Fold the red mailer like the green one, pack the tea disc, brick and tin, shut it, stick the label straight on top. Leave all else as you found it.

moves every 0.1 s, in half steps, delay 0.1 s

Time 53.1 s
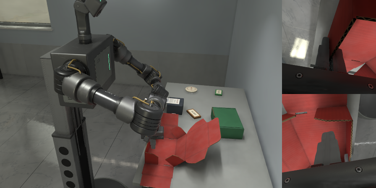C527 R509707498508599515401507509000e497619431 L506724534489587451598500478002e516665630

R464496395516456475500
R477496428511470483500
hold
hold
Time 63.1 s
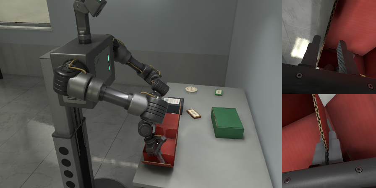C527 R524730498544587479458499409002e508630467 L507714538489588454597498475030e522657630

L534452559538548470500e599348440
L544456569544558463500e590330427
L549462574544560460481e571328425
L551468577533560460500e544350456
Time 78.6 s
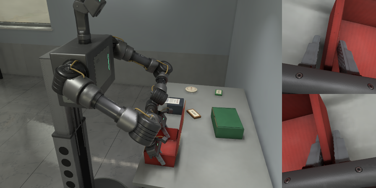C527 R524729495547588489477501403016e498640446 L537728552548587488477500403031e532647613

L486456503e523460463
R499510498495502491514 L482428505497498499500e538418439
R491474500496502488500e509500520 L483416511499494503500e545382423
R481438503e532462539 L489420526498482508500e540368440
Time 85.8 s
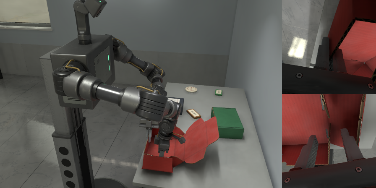C527 R518714491486598510491509401042e504610441 L505724533491587451598499480002e521659628

hold
hold
hold
R503498501 L501502502
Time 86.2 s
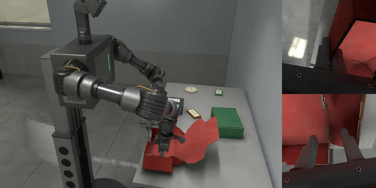C527 R518714491486598510491508401042e504610441 L505724533491587451598499480002e521659628

hold
hold
L500502500
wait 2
R517518498503498505500
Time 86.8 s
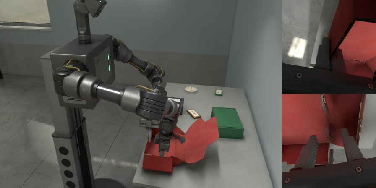C527 R518713492486598510491509401042e504610441 L505724533491587451598499480002e521659629

R534536495507496510500
R546548493509496513500
R544544492509496513460
R529528496506496508460
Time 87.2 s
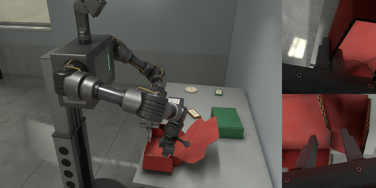C527 R524719491480597513492512401042e505614444 L505724533491587451598499480002e521659629

R512512498502498504460
R503500501499500498462
R498498501499500498500
hold
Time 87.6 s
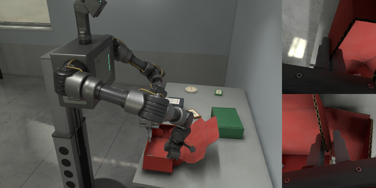C527 R527722490476596515493514401009e506617448 L505724533491587451598499480002e521659629

R499500503499502498500
R496504509489510488500
R491508516478520476500
R488512520471526468500
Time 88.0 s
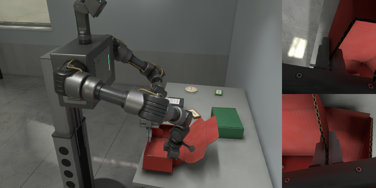C527 R527723491479597513492511401002e506617448 L505724533491587451598499480002e521659629

R488514520475528466500
R489518517479524461500
R489520513481518456500
R488522511483516452500
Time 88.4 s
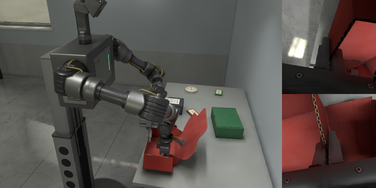C527 R525725494504600496475498403002e507619450 L505724533491587451598499480002e521659629

R490524510486514453500e506538549
R493524508488514452500
R496522509490514456500
R497516506493510470500
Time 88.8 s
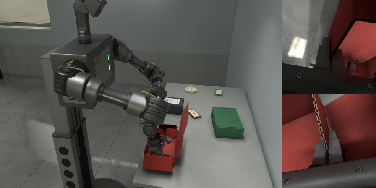C527 R523730496539591483463499407002e508629462 L505724533491587451598499480002e521659629

hold
R500502500
hold
hold
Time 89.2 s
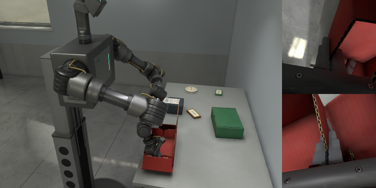C527 R523731497546587480460500408002e507631465 L505725534491587451598499480002e521659629

L501498497499500503528
hold
hold
hold
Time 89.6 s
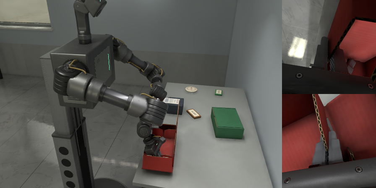C527 R523731497546587480460500408002e508631465 L505724533491586451598499480013e521659629

hold
hold
L502480504
L502444508e528462501
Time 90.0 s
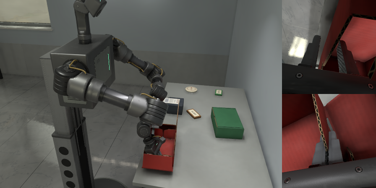C527 R523731497546587480460500408002e508632465 L505724533490586451598500480030e521659629

L506420515504504498500
L508418523510510493500
L514428535520522487500
L524438548531538477500e569378442
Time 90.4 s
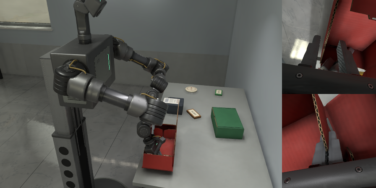C527 R523731497546587480460500409002e508632465 L506710537491588454597498476030e527650628

L534446563542552468500e576338423
L542456573546558464500e565312410
L546462577540562460540e541324424
L548468576527562458540e521368464
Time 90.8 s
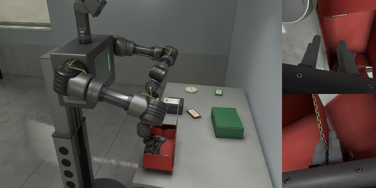C527 R523731497546587480460500409002e508632465 L512700549500598480582489444030e540623616

L546474577508562460540e502430533
L543482572486562462540
L538490566473558467540
L532494555470552470537e431572714
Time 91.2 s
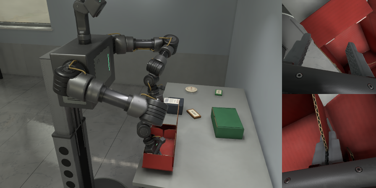C527 R523731497546587480459500409002e508632465 L521696562518596477547471417070e542607621

L528496548471546475500e401572712
L525500539469542476500
L527508524465536473500
L526518515459532470500
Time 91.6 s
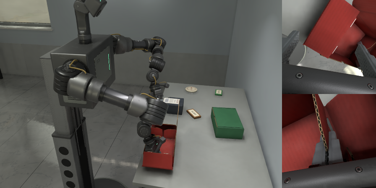C527 R523731497545587480460500409002e508631465 L526696571522585452515449415100e526619661

L528534494452522467500
L530552470444508464500
L525558462447500469500
L516538475466496480500
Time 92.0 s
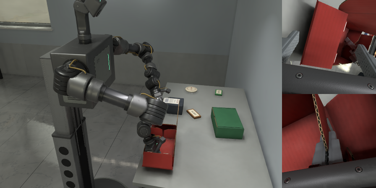C527 R523731497545587480460500409002e508631465 L532704568532557424491422438100e502638678

hold
hold
L499500498
L500502496
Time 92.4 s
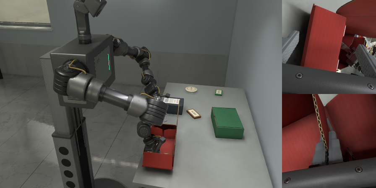C527 R523731497545587480460500409002e508631465 L532706567535551421488419442100e500642678

L504518486
L512536471
L517544457
L522540447500500500494
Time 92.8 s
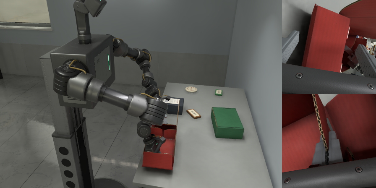C527 R523731497545587480460500409002e508631465 L534711564535551421488419443100e501645675

L514520449504500500500e528524455
L504500457510500497482e529508466
L496490463516500496500
L492500464520500496487
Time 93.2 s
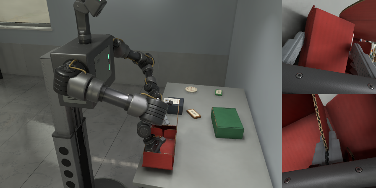C527 R523731497545587480459500409002e508631465 L536714555535553423487421440082e506650667

L491514462525500496500
L494526467529500496490
L494532476533500494500
L497534486539500493491
